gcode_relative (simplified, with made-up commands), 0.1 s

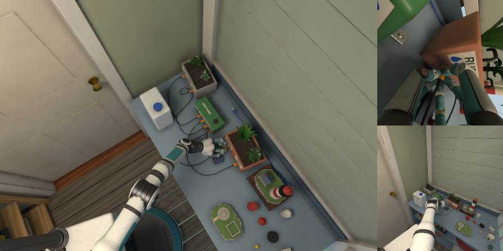R 749 390 44, 85 -20 -48, -8 -96 26, 8, tips 0 -11 146, 17 -6 144, 6 11 146, -7 9 144, -11 -3 144. Base. Camera 500 108 1474, 7 32 -95, 95 -32 -4

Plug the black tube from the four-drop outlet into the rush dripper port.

G91 G1 X0.3 Y-0.5 Z-0.6 A-0.5 B0.5 C0.0 S13.3
M100 (middle) -0.1 -1.0 -1.0
